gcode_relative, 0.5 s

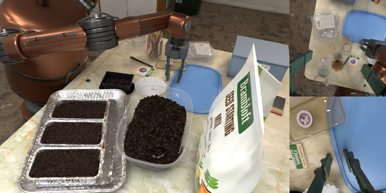R 687 128 24, 0 0 -100, 100 7 0, 38. L 642 315 331, 0 0 -100, 0 -100 0, 138. Camera 892 -755 678, -28 70 -66, 92 39 3

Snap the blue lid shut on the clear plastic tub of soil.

T1 G91 G1 X0.4 Y0.1 Z-0.5 A0.0 B0.0 C0.0 S0.0
